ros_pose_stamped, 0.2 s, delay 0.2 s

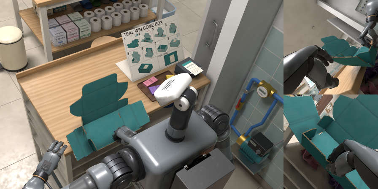R 393 -15 17, 41 5 -91, 89 23 41, 0, tips 17 40 123, 24 55 124, 6 52 124, -13 47 120. L 432 269 80, 58 -62 -52, -20 52 -83, 47, tips 17 -16 124, 27 -79 125, 6 -80 125, -16 -81 121. Base. Camera -357 536 1357, 51 -45 -73, -57 -81 10
right_pose: {position: {x: 0.3933, y: -0.0153, z: 0.0168}, orientation: {x: 0.604, y: 0.769, z: 0.147, w: 0.148}}
right_gripper: {position: 0.0000}
right_thumb: {thumb_x: 0.0171, thumb_y: 0.0400, thumb_z: 0.1229}
right_index: {index_x: 0.0242, index_y: 0.0550, index_z: 0.1239}
right_middle: {middle_x: 0.0056, middle_y: 0.0520, middle_z: 0.1238}
right_ring: {ring_x: -0.0126, ring_y: 0.0473, ring_z: 0.1196}
left_pose: {position: {x: 0.4324, y: 0.2690, z: 0.0799}, orientation: {x: -0.235, y: 0.841, z: -0.431, w: 0.227}}
left_gripper: {position: 0.0474}
left_thumb: {thumb_x: 0.0169, thumb_y: -0.0159, thumb_z: 0.1237}
left_index: {index_x: 0.0265, index_y: -0.0794, index_z: 0.1248}
left_middle: {middle_x: 0.0056, middle_y: -0.0802, middle_z: 0.1246}
left_ring: {ring_x: -0.0157, ring_y: -0.0813, ring_z: 0.1212}
base: {forward: 0.0000, left: 0.0000, turn_left: 0.000}

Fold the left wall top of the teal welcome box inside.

right_pose: {position: {x: 0.3947, y: -0.0158, z: -0.0069}, orientation: {x: 0.577, y: 0.746, z: 0.223, w: 0.248}}
right_thumb: {thumb_x: 0.0216, thumb_y: 0.0734, thumb_z: 0.1045}
right_index: {index_x: 0.0223, index_y: 0.0326, index_z: 0.1122}
right_middle: {middle_x: 0.0056, middle_y: 0.0421, middle_z: 0.1184}
right_ring: {ring_x: -0.0126, ring_y: 0.0440, ring_z: 0.1174}
left_pose: {position: {x: 0.4278, y: 0.2894, z: 0.0631}, orientation: {x: -0.150, y: 0.829, z: -0.410, w: 0.350}}
left_gripper: {position: 0.0469}
left_thumb: {thumb_x: 0.0169, thumb_y: -0.0143, thumb_z: 0.1239}
left_index: {index_x: 0.0265, index_y: -0.0796, index_z: 0.1238}
left_middle: {middle_x: 0.0056, middle_y: -0.0779, middle_z: 0.1246}
left_ring: {ring_x: -0.0157, ring_y: -0.0797, ring_z: 0.1212}
